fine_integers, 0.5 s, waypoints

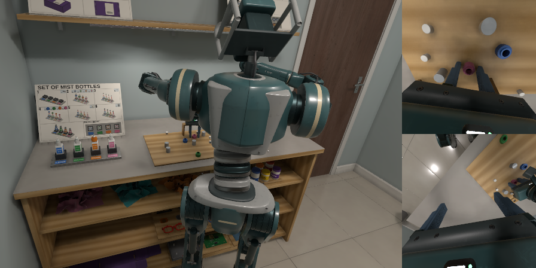R 417 3 256, 0 0 -100, 0 100 0, 110. L 480 235 24, -1 -1 -100, -28 96 -1, 37. Base. Camera -767 36 663, 89 11 -44, 17 -98 8
41652,300,25615,3,31416,1,11000,47988,23464,2372,4404,-31039,95,3707,0,0,0

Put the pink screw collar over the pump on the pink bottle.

41648,302,25614,2,31416,0,11000,47986,23467,2377,4403,-31045,78,7,12,6,0
